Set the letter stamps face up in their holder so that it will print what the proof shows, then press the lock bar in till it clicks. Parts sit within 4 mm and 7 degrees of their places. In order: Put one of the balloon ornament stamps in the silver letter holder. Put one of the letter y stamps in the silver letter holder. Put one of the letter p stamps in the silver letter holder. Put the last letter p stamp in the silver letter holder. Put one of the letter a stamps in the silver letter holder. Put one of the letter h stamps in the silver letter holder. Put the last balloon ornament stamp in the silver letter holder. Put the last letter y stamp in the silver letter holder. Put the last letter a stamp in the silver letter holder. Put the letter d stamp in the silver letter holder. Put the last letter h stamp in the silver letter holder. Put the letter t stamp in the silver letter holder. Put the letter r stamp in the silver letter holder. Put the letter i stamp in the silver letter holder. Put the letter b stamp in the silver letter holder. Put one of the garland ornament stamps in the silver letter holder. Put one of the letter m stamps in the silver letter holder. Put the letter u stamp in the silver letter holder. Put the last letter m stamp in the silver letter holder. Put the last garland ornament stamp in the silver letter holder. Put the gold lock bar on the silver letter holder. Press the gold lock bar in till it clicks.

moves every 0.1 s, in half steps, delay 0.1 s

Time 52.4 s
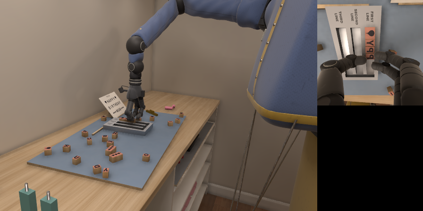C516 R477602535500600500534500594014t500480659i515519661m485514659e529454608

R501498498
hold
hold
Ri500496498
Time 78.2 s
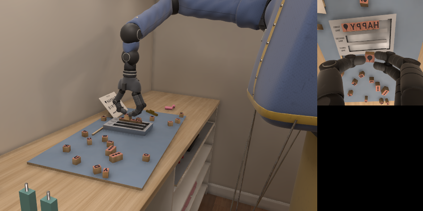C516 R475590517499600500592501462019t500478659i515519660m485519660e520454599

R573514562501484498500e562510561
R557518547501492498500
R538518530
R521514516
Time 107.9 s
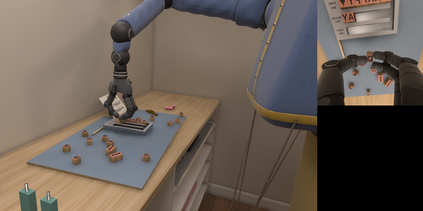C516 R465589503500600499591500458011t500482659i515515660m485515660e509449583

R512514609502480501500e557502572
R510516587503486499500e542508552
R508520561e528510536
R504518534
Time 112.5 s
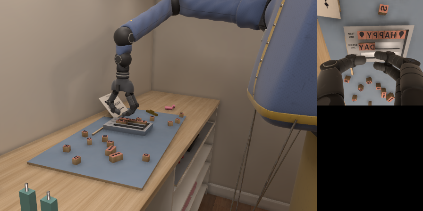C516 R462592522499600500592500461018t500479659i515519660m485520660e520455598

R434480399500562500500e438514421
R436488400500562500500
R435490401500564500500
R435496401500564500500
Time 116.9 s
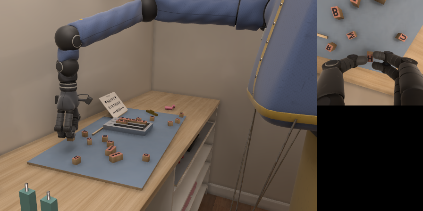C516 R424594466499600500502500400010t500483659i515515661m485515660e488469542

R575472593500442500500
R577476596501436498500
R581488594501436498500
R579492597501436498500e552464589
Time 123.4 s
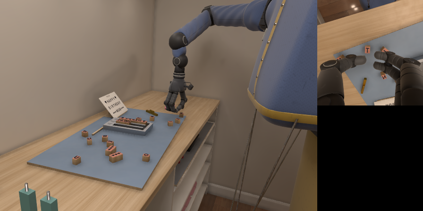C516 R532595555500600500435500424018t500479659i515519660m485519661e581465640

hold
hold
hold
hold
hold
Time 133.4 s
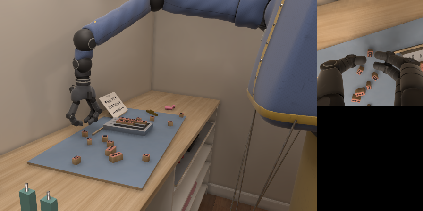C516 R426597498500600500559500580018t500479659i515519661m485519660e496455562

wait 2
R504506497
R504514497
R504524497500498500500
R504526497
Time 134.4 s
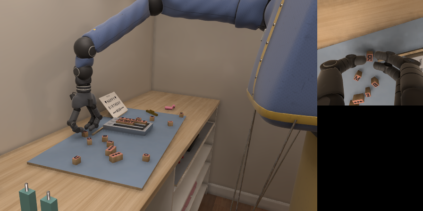C516 R427605498500600500559500581018t500479659i515519661m485519660e495460561

hold
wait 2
Rt500505500i500494499m500495500
hold
Rm500495500
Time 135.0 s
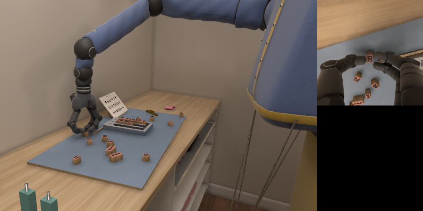C516 R427606498500600500559500581015t500480659i515518660m485518660e495461561

Rt500499500i500499500m500499500
Rt500501499i500499499m500499499
Rt500503497i500497498m500498498
R503492499t500503498
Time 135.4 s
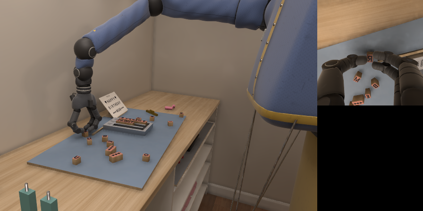C516 R427606498500600500559500581011t500482659i515515660m485515660e495461561

R504480497t500504498m500497499
R507462499500502500500
R516442504500508500500
R542436518500526500500
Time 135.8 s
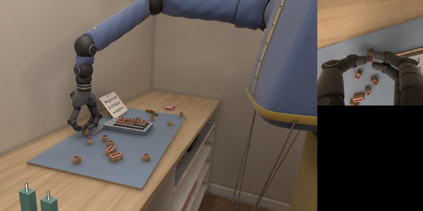C516 R427602499500600500559500580011t500482659i515515660m485515660e496458562

R577440535500554500500e544474578
R602456546498572499500e554488593
R615472556499580497500
R615486556499582497500
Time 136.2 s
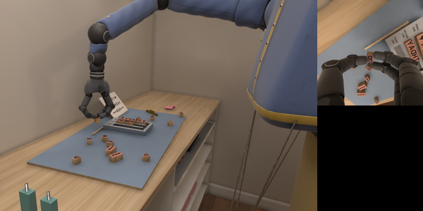C516 R442590506499600500584501554011t500482659i515515660m485515660e506452579

R618498555500584496500
R616508551500580496500e564524583
R602516546499568497500e561524572
R583522536501550498500
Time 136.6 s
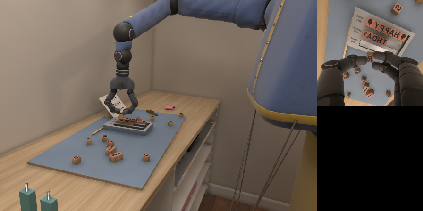C516 R467589518499600500600501496011t500482659i515515660m485515660e521455599

R559526525501526498500
R534524514501510498500
R513516505500502496500
R505506498
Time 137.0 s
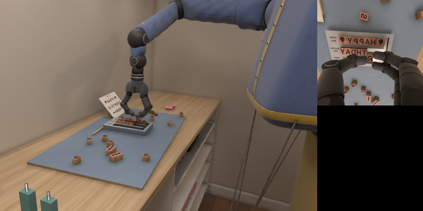C516 R480594525499600500596501471011t500482659i515515660m485515660e529460608

hold
hold
R503498499
hold
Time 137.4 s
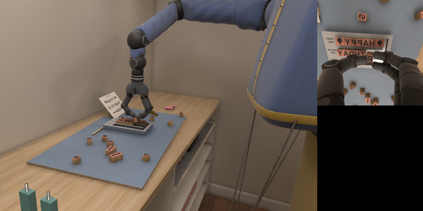C516 R481596525501600500596499472011t500482659i515515660m485515660e529461608

hold
hold
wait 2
R501500498501500503500
R499502497
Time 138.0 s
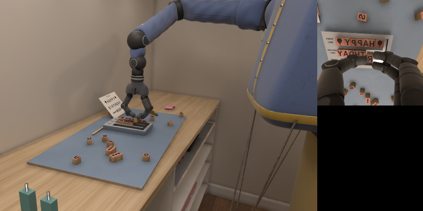C516 R481596525500600500596500472011t500482659i515515660m485515660e529461608

R500506496
R500510496
R501514498
R501512498
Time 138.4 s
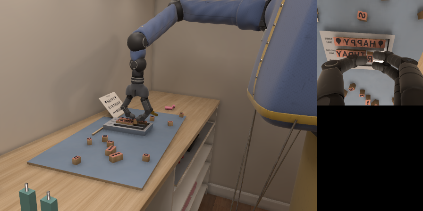C516 R481598525500600500596500472011t500482659i515515660m485515660e528462608

R501510498
R501510498
R499508497
R497506496
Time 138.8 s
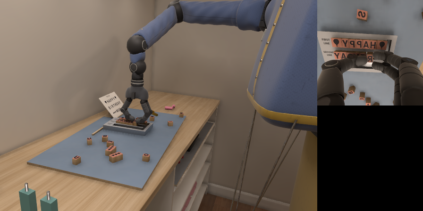C516 R481601525500600500596500472011t500482659i515515660m485515660e528464608

R498502499
hold
hold
hold
Rt500502499i500498500m500498499
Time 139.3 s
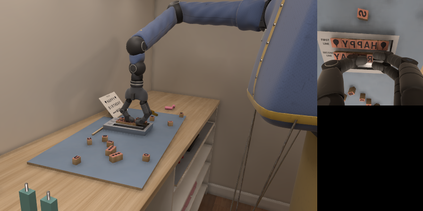C516 R480602525500600500596500472011t500482659i515515660m485515660e527465608

Rt500499500i500499500m500499500
Rt500498500i500502500m500502500
Rt500497500i500503500m500503500
Ri500504500m500504500
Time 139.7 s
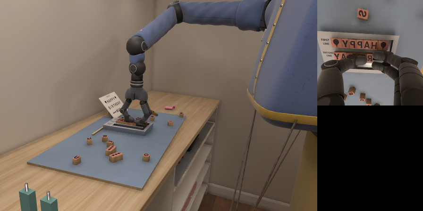C516 R480602525500600500596500472012t500481659i515516660m485516660e527465608

hold
hold
hold
R502492496
R502480496e504488502
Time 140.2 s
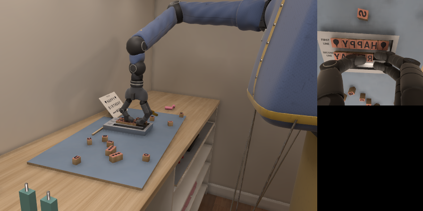C516 R480602525500600500596500472018t500479659i515519660m485519660e527465608

R509464500500506500500e511476508
R526448507500516500500
R550442520500536500500
R585452537501560498500
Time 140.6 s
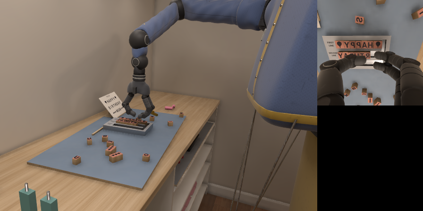C516 R483593526499600500593501463018t500479659i515519660m485519660e530460610

R609468547499576497500e587498565
R618486550498582499500e601510570
R614506546499580497500e594520562
R602520542499572497500
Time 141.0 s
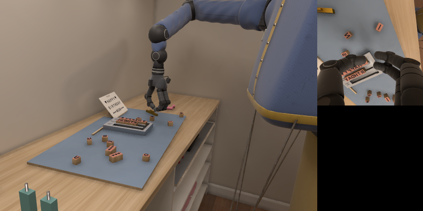C516 R507588537499600500558500419018t500479659i515519660m485519660e549459624

R578530533501552498500
R553536520501530498500
R527530508501512498500
R512518502501504498500
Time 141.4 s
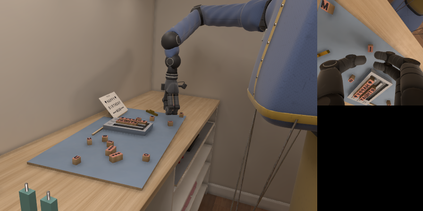C516 R521595543499600500528500404018t500479659i515519660m485519660e563466632

R504506500
R501500498
hold
hold
hold
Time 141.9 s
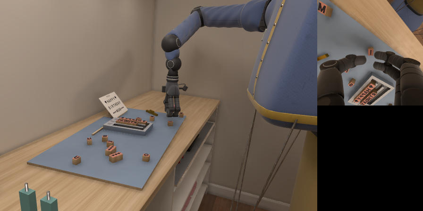C516 R522597544500600500527500404018t500479659i515519660m485519660e563468633

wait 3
R504506497
R506514497500498500500
R509522496
R509526496500498500500e498514499
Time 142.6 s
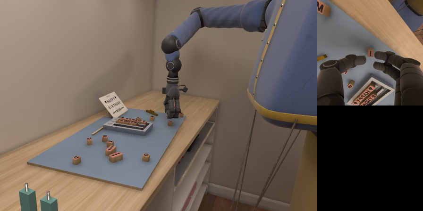C516 R523600544500600500528500404018t500479659i515519660m485519660e563469633

R506524497
R502518496
R502512496
R504506497
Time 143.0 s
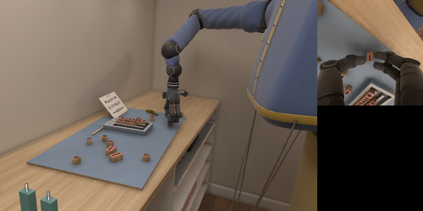C516 R524605543500600500529500404018t500479659i515519660m485519660e562471632

hold
R501498498
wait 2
Rt500506500i500496500m500495500
Ri500495500
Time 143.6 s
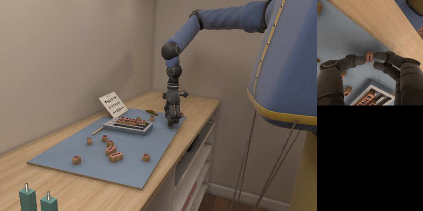C516 R524606543500600500529500404017t500479659i515519660m485519660e562472632

Rt500506500i500495500m500495500
Rt500499500i500499500m500499500
Rt500501498i500498498m500498498
Rt500503498i500497498m500497498
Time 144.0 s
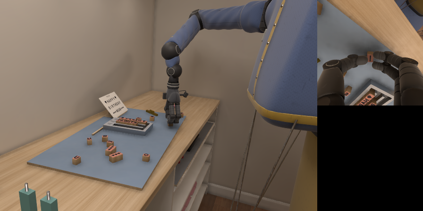C516 R524606543500600500529500404011t500483659i515516661m485516661e562472632

Rt500503498i500498499
R502486496t500504498
R500472496500498500500i500497499m500497499
R495452493500492500500
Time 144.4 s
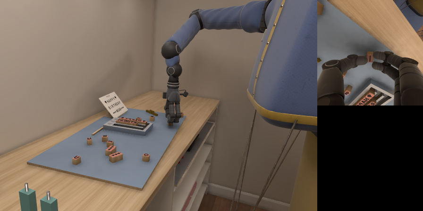C516 R524604543500600500529500404011t500483659i515516660m485516660e562472632

R483436486500482500500
R450432471502458501500e462454477
R417444455502432501500e430454457
R396464444501418498500e411468443
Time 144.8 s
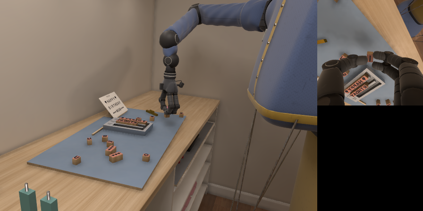C516 R516591539499600500551500414011t500483659i515516660m485516661e559464630

R389484440501416498500e408480439
R401504444502426501500e415492438
R413514451501434503500e429502446
R439524465499456502500e452514463
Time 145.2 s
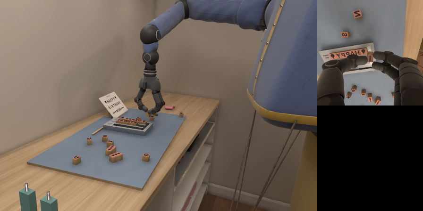C516 R493590527501600501590500457011t500483659i515516660m485516661e538458616

R462528477499480502500
R483522489
R496512495
R501502498499500502500
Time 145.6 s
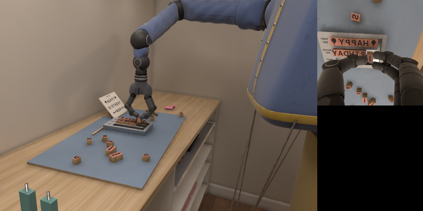C516 R485595524501600500596499471011t500483659i515516660m485516661e529461609

hold
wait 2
R502498496
hold
hold
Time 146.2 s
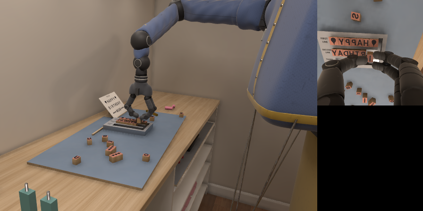C516 R485596523500600500596500471011t500483659i515516660m485516661e529462609

hold
R501498498502498501500
R501502498
R501508498500498500500
R501512498
R503512499
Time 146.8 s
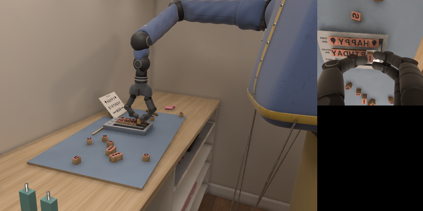C516 R485597523500600500596500472011t500483659i515516660m485516661e529462609

R504512497
R502512496
R499510497
R498508499
